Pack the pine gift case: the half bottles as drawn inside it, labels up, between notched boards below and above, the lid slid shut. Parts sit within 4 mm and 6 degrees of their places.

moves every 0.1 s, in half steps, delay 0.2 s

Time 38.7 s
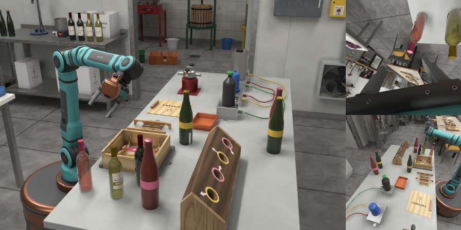C524 R424651607444574463583548471084

R503466522553458478500
R497468518549454477500
R488470514547454475500
R480474507543452471500
R472480499541452469500
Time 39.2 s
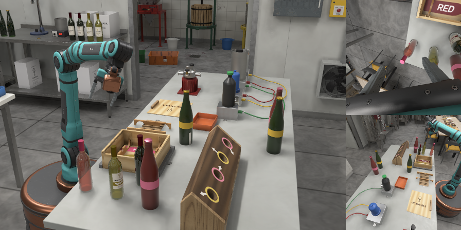C524 R425644611466592483591537518084

R458488489539450465500
R443496482535450463500
R421508468531452457500
R405518459527456453500
R397532455523458447500
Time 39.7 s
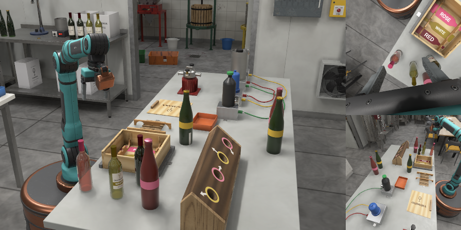C524 R416641609493600505581503558084

R401544455516460446500
R415554460510460444500
R431558464504460442500
R447564467500462440500
R457568469494464438500
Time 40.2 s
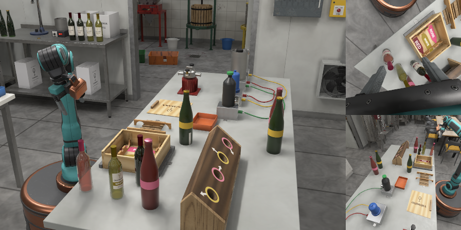C524 R396650599529593523551465578084

R469574469490468438500
R477576471486472436500
R485580472482476436500
R491582474478482435500
R497588476474486435500
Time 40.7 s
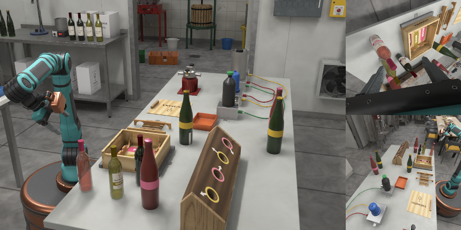C524 R388667591562572530508455589084

R503592476472492435500
R507598478468498437500
R511604480468506439500
R514606486468512445500
R514598490471516453500
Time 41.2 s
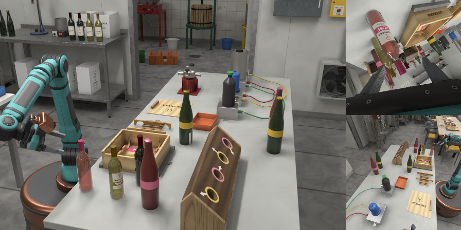C524 R389687586589539525483477596084

R512576496477514467500
R508552498485510478500
R504524500492506490500
hold
hold
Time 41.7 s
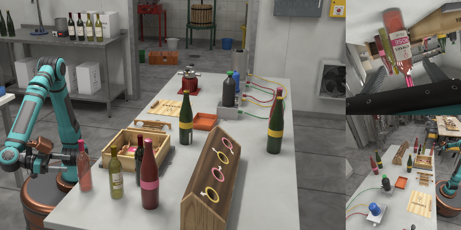C524 R391706583598514511489499599084

hold
R500500502
R506506502
R518514503500498500500
R536522505
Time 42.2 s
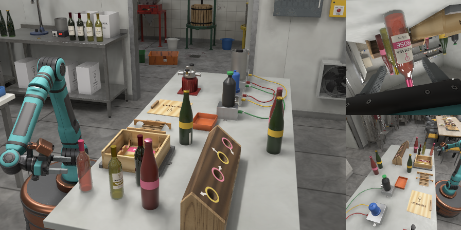C524 R392707583599514510490500599084

R552526507500496500500
R560524506
R558516508
R548510507
R536504507
